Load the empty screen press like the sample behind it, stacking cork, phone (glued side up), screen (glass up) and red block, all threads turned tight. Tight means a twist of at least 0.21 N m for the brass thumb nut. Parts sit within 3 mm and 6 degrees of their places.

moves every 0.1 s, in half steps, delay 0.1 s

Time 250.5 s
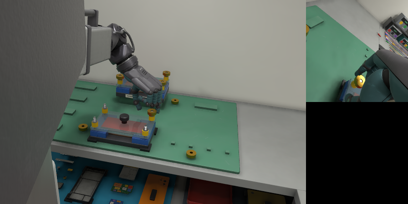C528 R498614451500600500596500470022t515520622i516578623m507536587r491532578l482532570e465558432

R487500478
R483500486i499496500
R479502490i500495500
R476502500i501493500
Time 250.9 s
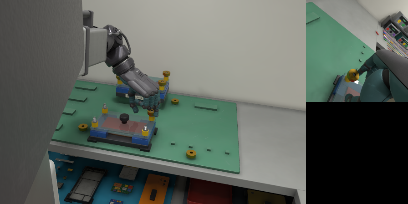C528 R495613446501600500595499470024t515520622i513582622m507536587r491532578l482532570e463558428

R475502510i501492500
R480500520i501492500
R485500527i502490500
R488500529i502491500
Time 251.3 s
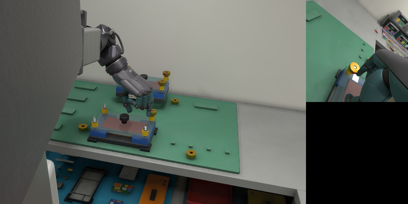C528 R491613447501600500595499469022t515520622i514578623m507536587r491532578l482532570e459558428

R491500529i502493500
R494500516i501499500
Ri500503500
R500498500
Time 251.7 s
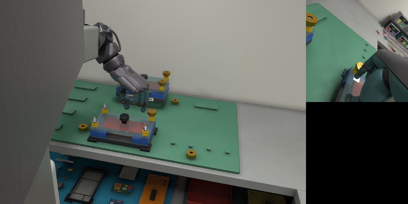C528 R489613452501600500595499470018t515520622i516571623m507536587r491532578l482532570e457558432

Ri499503501
hold
hold
R503474500t500497500i500503500
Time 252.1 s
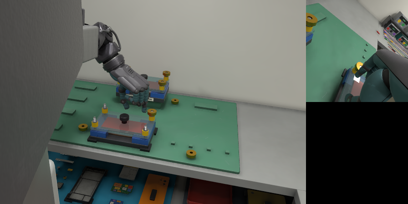C528 R489613451501600500595500470020t515520622i515575623m507536587r491532578l482532570e457558432

R510448495500502500500
R539450470500504500500t500498500
R572470443499506502500
R592492426499508502500
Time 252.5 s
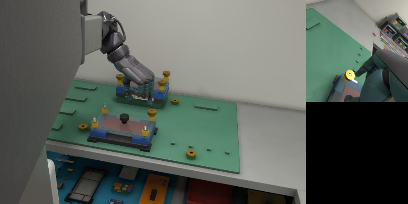C528 R494605447500600500595500468024t515518622i515577623m507536587r491532578l482532570e460551430

R596506425500508500500
R591528428498508499500
R584546433498508499500
R576552442500506497500
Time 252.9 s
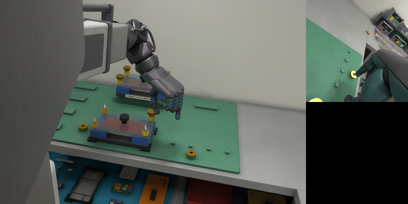C528 R514608431499600500593501463024t515518622i515578623m507536587r491532578l482532570e476552417

R564548450500506497500
R551542462
R539536470500504500500
R524528481
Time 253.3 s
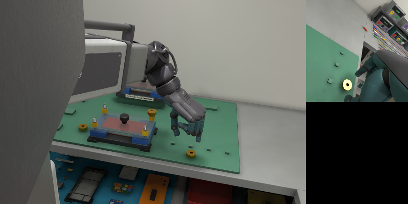C528 R527617421500600500591500459024t515518622i515578623m507536587r491532578l482532570e487560408

R512520492
R504510498
hold
hold
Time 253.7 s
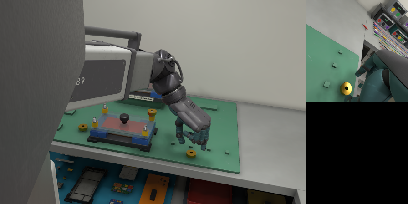C528 R529621419500600500591500459024t515518622i515578623m507536587r491532578l482532570e491563406

hold
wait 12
R500522503500496500500
R502540504498492499500
R500540503
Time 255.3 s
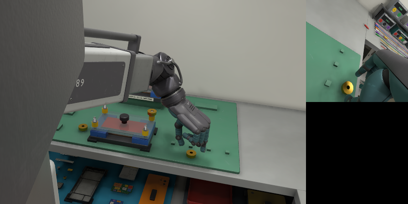C528 R529624419500600500592500460024t515518622i515578623m507536587r491532578l482532570e490565406

R500530503500498500500
R499516502
hold
R499500502
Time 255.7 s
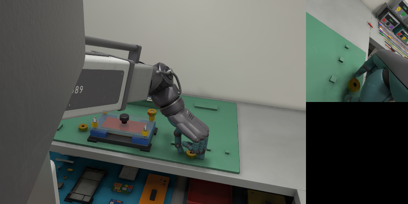C528 R529629419500600500593500462024t515518622i515578623m507536587r491532578l482532570e490570406

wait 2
Rt500503500i500505500
Rt500506500i500502500
hold
Rt500504500
Rt500504500
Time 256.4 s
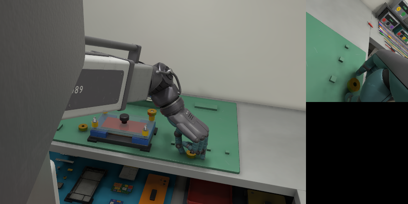C528 R529629419500600500592500462021t515522622i515580623m507536587r491532578l482532570e490570406

hold
Rt500503500i500505500
Rt500503500
Rt500504500
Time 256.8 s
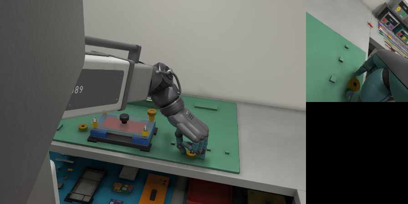C528 R529629419500600500592500462017t515526622i515581623m507536587r491532578l482532570e490570406

Rt500504500
Rt500504500
Rt500504500
Rt500504500
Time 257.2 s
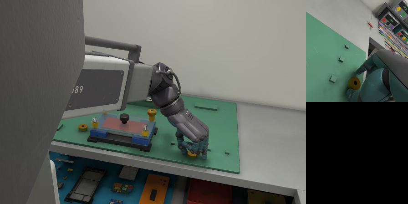C528 R529629419500600500592500462015t515530622i515584623m507536587r491532578l482532570e490570406

Rt500504500
Rt500504500
Rt500504500
hold
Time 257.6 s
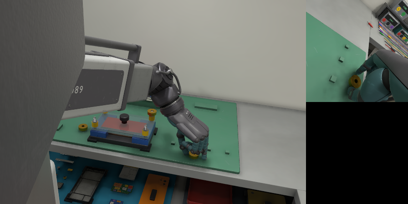C528 R529629419500600500592500462011t515534622i515584623m507536587r491532578l482532570e490570406

Rt500503500
Rt500503500
Rt500504500
Rt500504499
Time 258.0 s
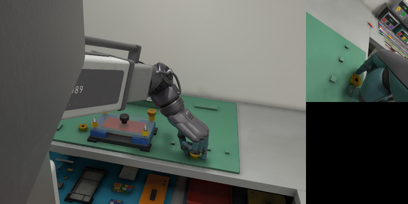C528 R529629419500600500592500462008t516538623i515584623m507536587r491532578l482532570e490570406

Rt500504499
Rt500502498i500497500
Rt500503498i500495500m500498497r500499497l501499498
Rm500498496r500499496l501499496
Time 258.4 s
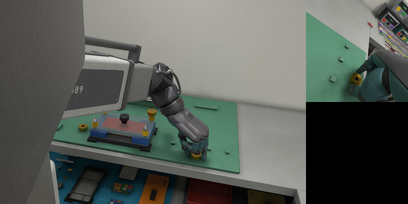C528 R529629419500600500592500462005t516540622i515584623m506537587r491532578l482532570e490570406

Rt500505498i500495500m500498496r500499496
Rt500508497i500493500m500498496r500499496l501499496
Rm500498496r500499496l501500496
Rt500509497m500498496r500499496l501500496
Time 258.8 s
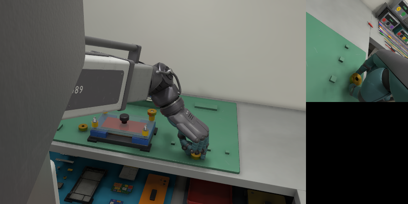C528 R529629419500600500592500462002t516541621i515580623m506535584r492530574l483531566e490570406

R500494503i501493500m500498496r500499496l501500496
R500486503m500499496r500499496l501500496
R502480501m500499496r500499496l501500496
R500476500m500499496r500499496l500500497
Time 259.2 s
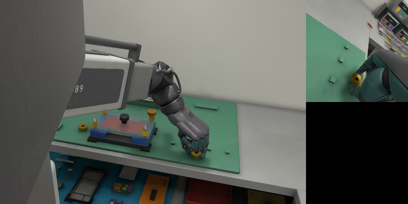C528 R529628420500600500592500462001t516541621i515580623m506534581r492529569l484531560e490569406

R499480502m500499496r500500496
R499488502m500499496
Rm501499496r500500497
Rm501499496r500500497
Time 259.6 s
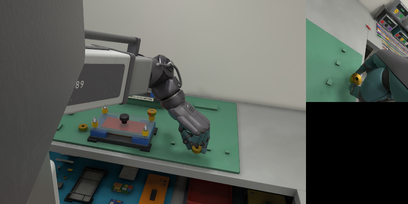C528 R529624419500600500592500462000t516542621i515580623m506534577r492529566l483531557e490566406

Rm500499496
Rm500499496
R495496503
R476478506500498500500m500500497
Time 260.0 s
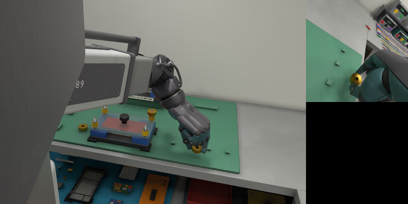C528 R529623419500600500592500462000t516542621i515580623m507533572r492528564l483531556e490566406

R454458511500494500500
R430440514500492500500
R411432518500490500500
R395436521499490502500
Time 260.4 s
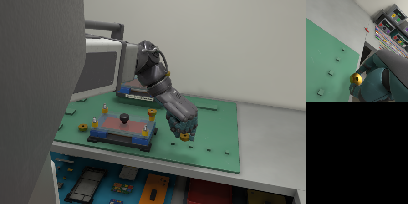C528 R518613422501600500594500466000t515542621i515580623m507533570r492528564l483531556e482559406

R385450523499488502500
R378474525499488502500
R374494527499488502500
R374502527500488500500
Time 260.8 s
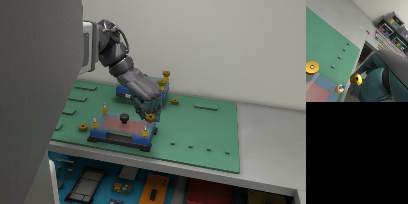C528 R493605426501600500597499474000t515542621i515580623m507533570r492528564l483531556e462550406

R379504525502486501500
R391504522500488503500
R405506521499490504500
R423506516500492503500
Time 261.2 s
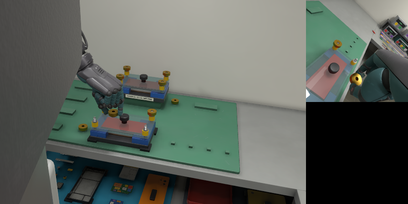C528 R471605430501600500598499482000t515542621i515580623m507533570r492528564l483531556e441550407

R440508512499494502500t502508497i500492500
R461510509499496502500
R481512507
R493508505
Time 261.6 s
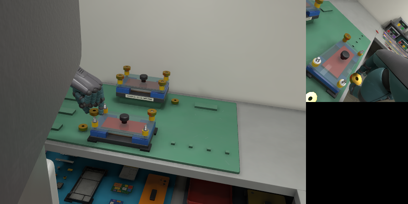C528 R457607433501600500599499487000t517542621i515580623m507533570r492528564l483531556e431552409

hold
Rt500507498
hold
hold
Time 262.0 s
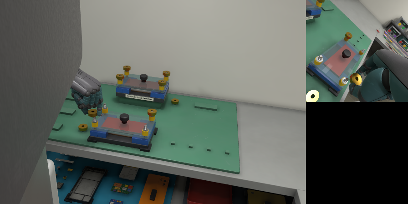C528 R457608433500600500599500487000t517542621i515580623m507533570r492528564l483531556e430552409

R502502507
R502504510
R504506511
R504506511
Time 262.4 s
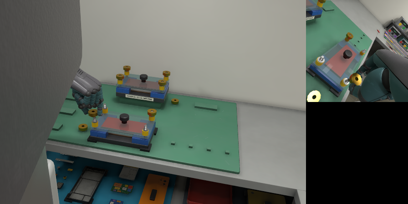C528 R457608434500600500599500487000t517542622i515580623m507533570r492528564l483531556e430553410

R504506511
R502506507t499508497
R500506503
R500508503
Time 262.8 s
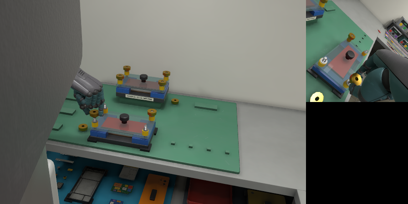C528 R457609436500600500599500487000t516542622i515580623m507533570r492528564l483531556e431554412

R502512501
R502512501
R502512501
R502510501
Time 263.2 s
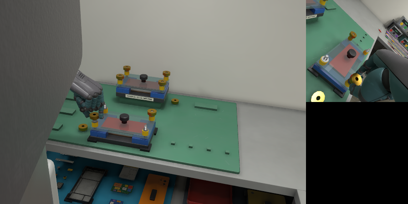C528 R457612436500600500599500487000t516542622i515580623m507533570r492528564l483531556e431555412

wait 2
R500500503t500507497i501493500
R499500502t500503499i500497500r500500499
R497500495t500499500i500501500r500500501l501500500
R493500486r499500500l500500499
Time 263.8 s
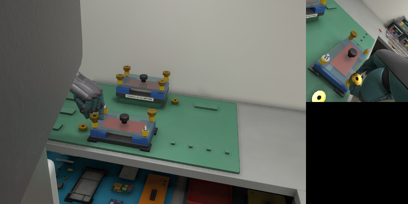C528 R457612436500600500599500487000t516542622i515581623m507533570r492528564l483531556e431556412

R487500484t500498500r500500499l499500500
R482500487i500501500r500500499l500500501
R477500496t500497500i500502500l500500501
R475500505t500493500i500503499m500500504r500500503l501500503
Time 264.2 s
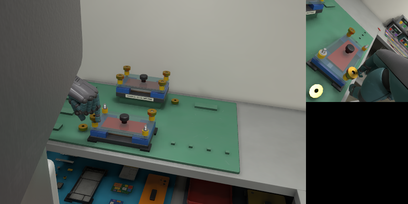C528 R454612432500600500599500487004t516540622i515585623m507533570r492528564l483531556e429556409

R480500514502498501500t500489501i501502500m500501510r500500505l500500505
R485502524t500487500m500502511r499502508l500500509
R492502530t499487500m500503510r499501506l500500505
R501500535i504491503m500502507r500501505l500501508
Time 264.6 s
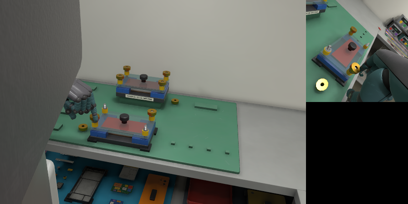C528 R450612434500600500599500486022t516528622i512596620m507534580r492529572l483531563e425556410

R509502539t500494500i506488503m500502505r500501503
R516504540i506485503r500501503l500501505
R523506538i507483504r500501502
R524508521i507479504l500501502
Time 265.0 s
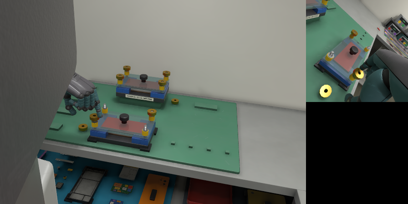C528 R453612439501600500599499484031t515520622i514597620m507536586r492531577l482532569e426556415

R522502495i503484502l500501502
R520498483i498501500
R513500479i497506499
R507500480i498507499
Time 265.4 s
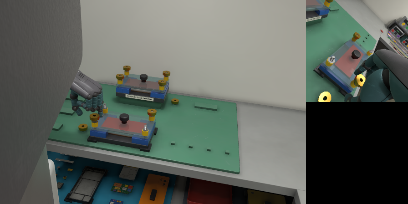C528 R457613438500600501599500487024t515520622i518581623m507536586r492531578l482532570e430556414

R499500480i498503500
R494500482i499500500
R486502485i499498500
R482502490i500497500
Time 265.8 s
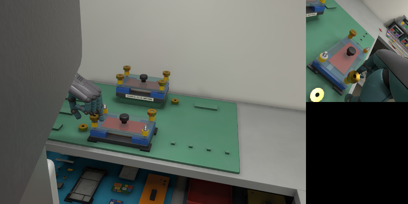C528 R456612434500600501599500488026t515520622i515585623m507536586r492531578l482532570e430556410

R479500497
R476500503i500496500
R478500513
R485502524i501493501
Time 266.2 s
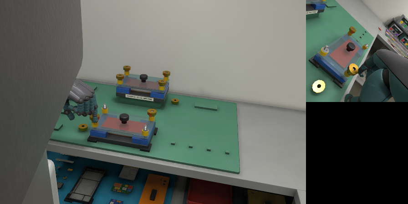C528 R452612433500600501599500487027t515520622i514587622m507536586r492531578l482532570e427556408

R491502532i503491501
R499502538i504487502
R509502542i505483502
R516502543i506477503
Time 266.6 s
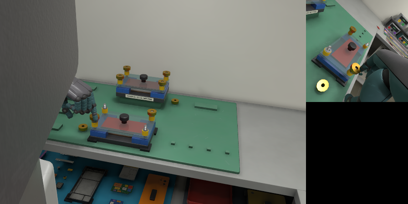C528 R451612435500600499599500483031t515520622i511595620m507536586r492531578l482532570e425557412

R521506539502490501500i506475502
R525512535i506474502
R524512518i506471502
R516502493i504476500
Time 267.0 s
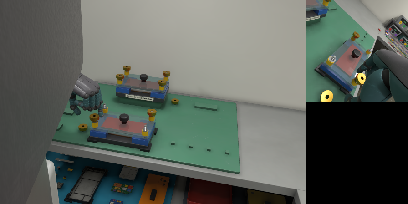C528 R455613440501600500599499485022t515520622i516578623m507536586r492531578l482532570e428557417

R511496478i501491499
R505498473i501497499
R498500472i499501500
R492500469i497502500
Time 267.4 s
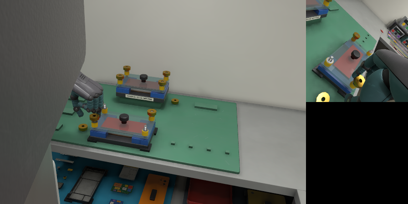C528 R457613437500600501599500488019t515520622i522573623m507536586r492531578l482532570e431556413

R484500476i495497499
R479500485i496494499
R474500496i497493500
R472502505i498492500
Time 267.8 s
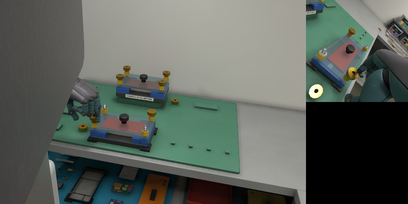C528 R454613432500600501599500487024t515520622i516582623m507536586r492531578l482532570e429556408

R476502516i499491500
R483502525
R493502533
R502502541i502493500
